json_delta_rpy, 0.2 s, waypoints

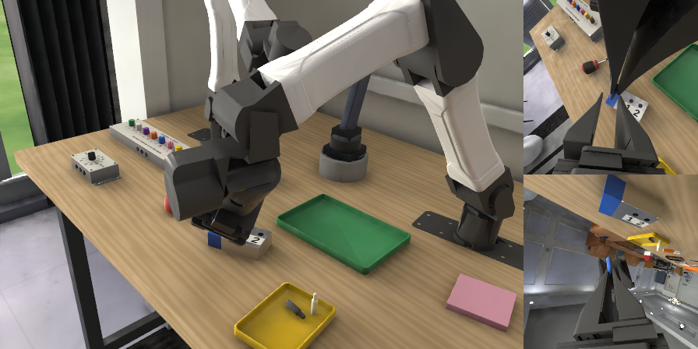R 327 12 125, 82 37 -44, -55 73 -41, 7. L 349 17 109, -32 -63 -70, -54 73 -41, 26. Camera 783 451 445, -67 -58 -46, -66 75 2

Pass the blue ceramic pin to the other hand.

{"right": {"position": {"x": -5.8, "y": -1.7, "z": -5.8}, "rotation": {"roll": -1.1, "pitch": 2.7, "yaw": 0.5}, "grip": 0.00}, "left": {"position": {"x": 2.1, "y": 4.0, "z": 3.8}, "rotation": {"roll": 0.0, "pitch": -0.8, "yaw": -1.2}}}
